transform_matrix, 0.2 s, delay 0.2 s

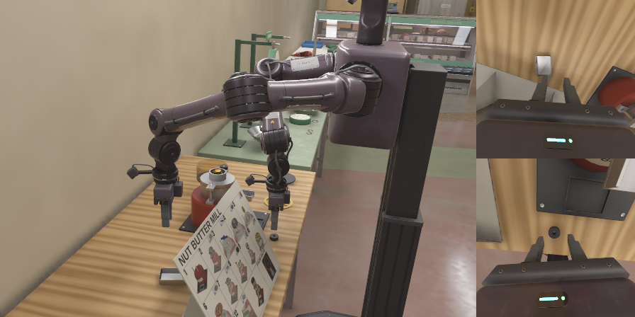R 278 56 67, 0 0 -100, 19 -98 0, 46. L 542 318 174, 0 0 -100, 25 -97 0, 30. Base. Camera 98 1282 780, 23 -90 -37, -97 -26 3
right matrix: 0.981 0.193 -0.004 0.278 0.193 -0.981 -0.004 0.056 -0.005 0.004 -1.000 0.067; gripper: 0.046
left matrix: 0.968 0.253 -0.002 0.542 0.253 -0.968 -0.002 0.318 -0.003 0.002 -1.000 0.174; gripper: 0.030
base: 0.000 0.000 0.000

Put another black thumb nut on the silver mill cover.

right matrix: 0.963 0.269 -0.005 0.274 0.269 -0.963 -0.006 0.059 -0.006 0.004 -1.000 0.049
left matrix: 0.967 0.253 -0.002 0.542 0.253 -0.967 -0.003 0.319 -0.002 0.002 -1.000 0.173
